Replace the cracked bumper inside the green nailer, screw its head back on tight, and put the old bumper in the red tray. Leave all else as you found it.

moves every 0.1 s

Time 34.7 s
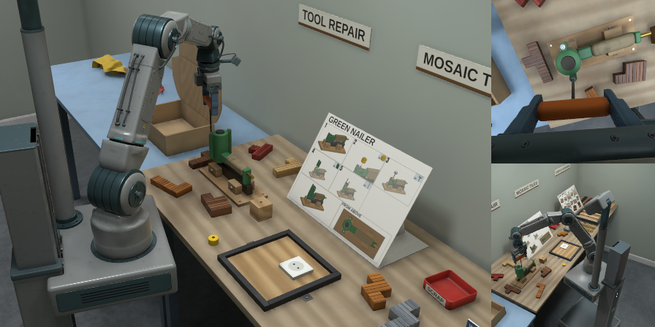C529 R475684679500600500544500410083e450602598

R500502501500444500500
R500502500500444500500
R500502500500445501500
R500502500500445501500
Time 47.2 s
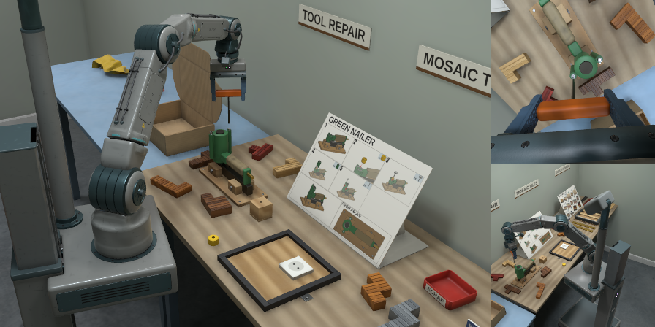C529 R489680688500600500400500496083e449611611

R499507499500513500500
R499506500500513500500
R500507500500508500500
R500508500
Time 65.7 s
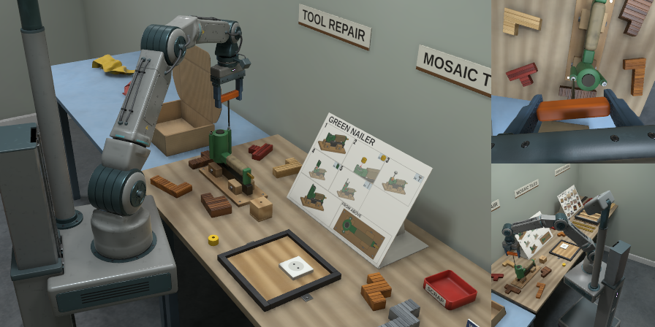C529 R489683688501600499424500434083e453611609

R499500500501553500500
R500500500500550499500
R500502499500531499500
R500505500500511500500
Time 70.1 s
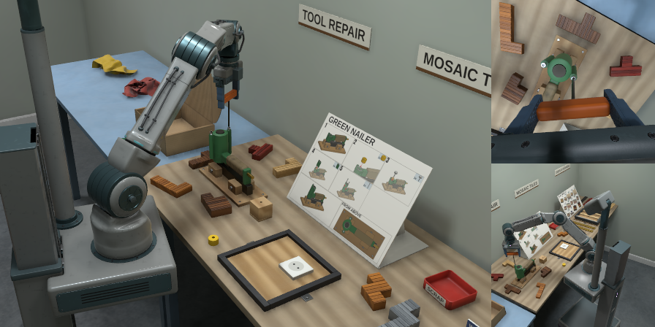C529 R489682688499600500554500584083e473615602

R500500501500554499500
R499500500500553500500e493496502
R500499500500553500500
R501500500500553500500
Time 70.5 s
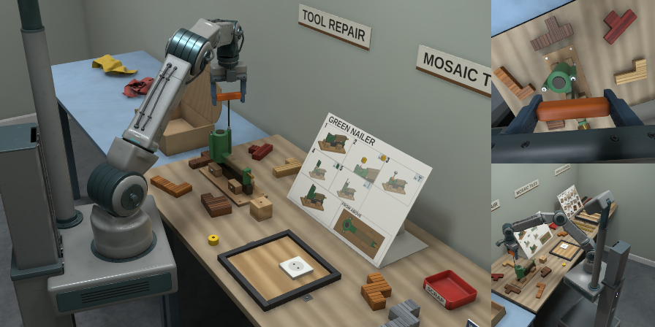C529 R489682688500600500598500519083e469613603

R500500500500553500500
R500500499500553500500
R500499500500554500500
R500499500500554499500
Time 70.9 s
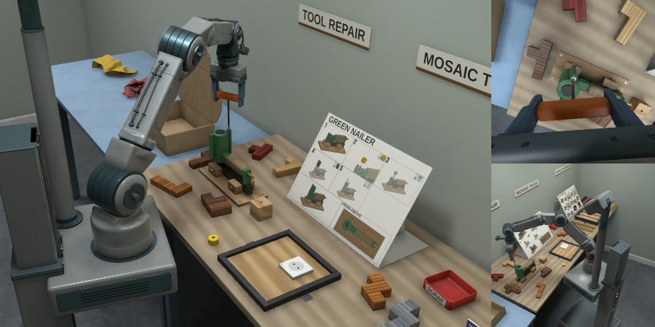C529 R489682688500600501581500442083e464612605

R501499500500553499500
R501500499500553500500
R500500499500553500500
R500500499500553499500
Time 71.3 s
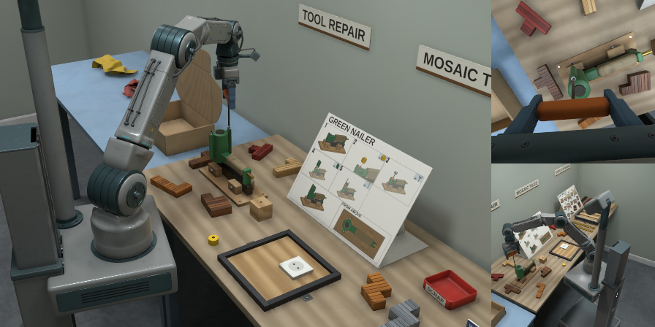C529 R489683688501600500515500401083e460611606

R500500499500554499500
R500499499500554500500
R500499500501553500500
R499500500500553499500
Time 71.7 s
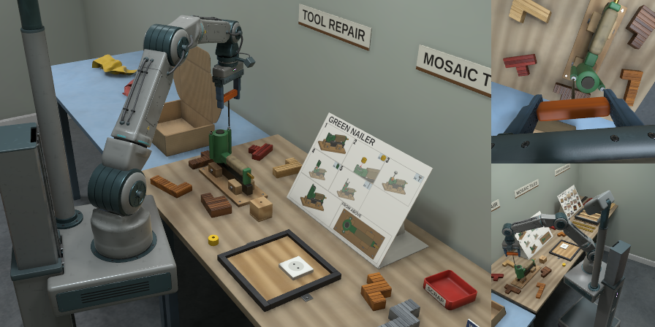C529 R489683688501600500439500421083e455611608

R499500499500553499500
R500500499500553500500
R500500499500550500500
R500502500500532499500
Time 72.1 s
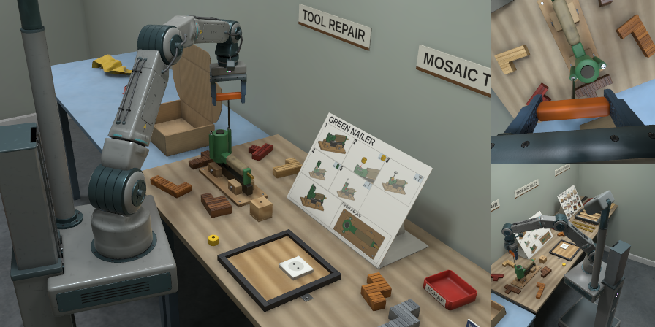C529 R489683688500600499401500483083e451611610

R500504500
R500505499
R500505499
R500503500500500500500
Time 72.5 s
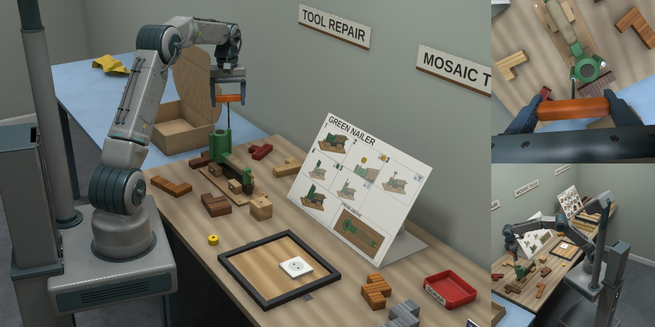C529 R489684688501600500401501487083e450611611

hold
hold
R501502500500477501500
R501502500500455501500
R501502500500447501500
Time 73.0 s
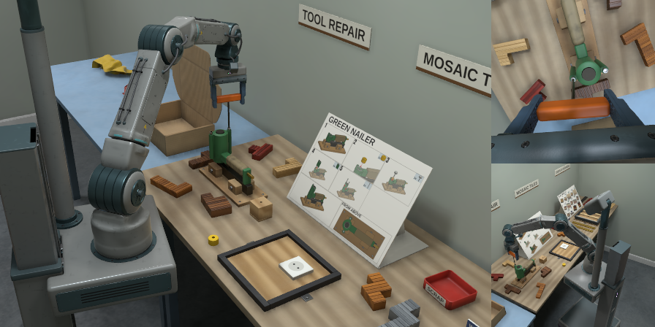C529 R489684688500600500410500456083e452611610

R501502501500446500500
R500502501500445500500
R501502501500445500500
R501502501500445500500
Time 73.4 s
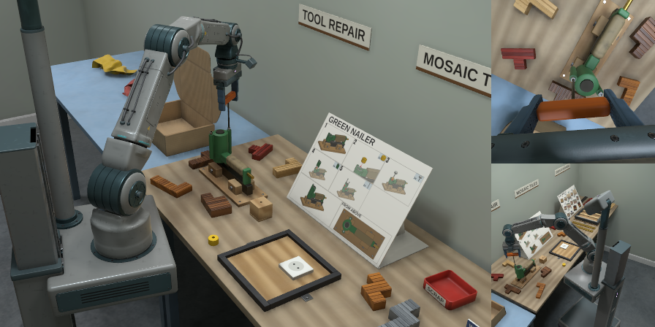C529 R489684688501600500469500405083e456611608

R500502501500445500500
R500502501500445500500
R500502501500445501500
R501502501500445501500e515504495
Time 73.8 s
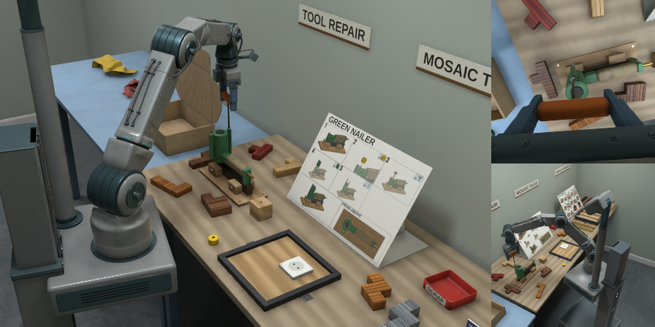C529 R489684688501600500548500412083e461611606

R500502501500445501500
R500502501500446501500
R500502500500446500500
R500502500501445500500
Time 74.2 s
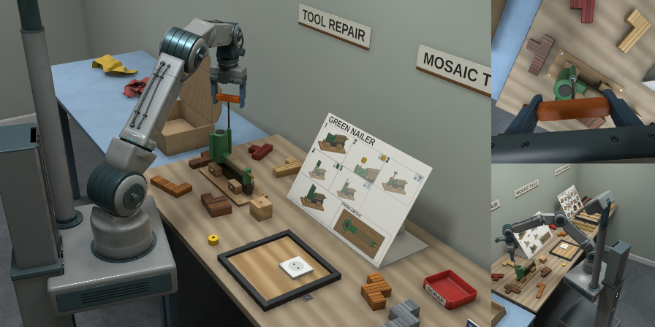C529 R489684688500600500597500474083e466613604

R500502500500445501500
R500502500500445501500
R500502500500445501500
R500502500500445501500
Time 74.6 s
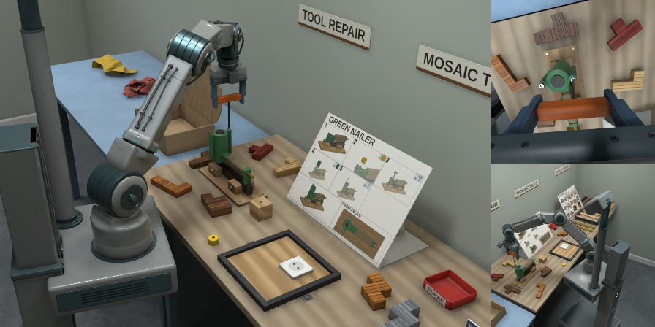C529 R489684688500600500585500552083e471614603

R500502500500446501500
R500502500500446501500
R500502499500445500500
R500502499500445501500e515508496
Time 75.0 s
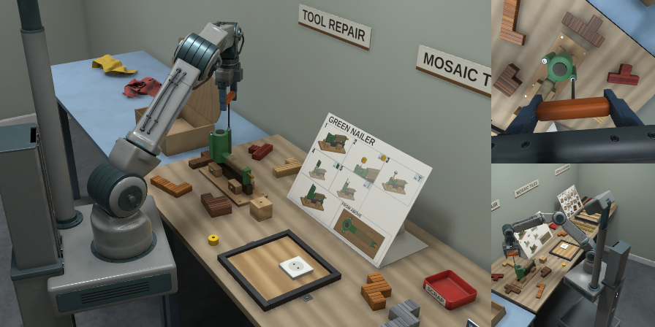C529 R489684688500600500521500598083e475616602

R500502499500445501500
R501502500500445501500
R500502500500445500500
R500502499500445500500
